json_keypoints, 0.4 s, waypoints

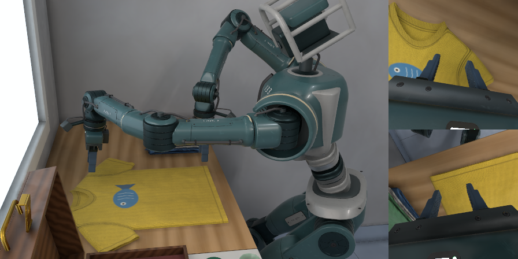R 310 78 84, -1 -1 -100, -46 89 0, 54. L 616 260 72, 12 6 -99, 58 -81 2, 54. Base. Camera -99 1280 716, 32 -86 -40, -94 -35 2
{"right": {"points": [310.4, 78.9, 203.9, 326.8, 45.2, 84.0, 292.8, 111.2, 83.8]}, "left": {"points": [601.8, 252.7, 191.3, 637.2, 230.0, 73.0, 594.2, 290.4, 71.8]}, "base": [0.0, 0.0, 0.000]}

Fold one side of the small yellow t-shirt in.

{"right": {"points": [295.6, 80.7, 183.8, 313.4, 47.8, 63.9, 276.7, 112.3, 63.8]}, "left": {"points": [615.0, 249.4, 187.1, 648.6, 224.1, 68.8, 612.4, 288.9, 67.9]}, "base": [0.0, -0.1, 0.000]}
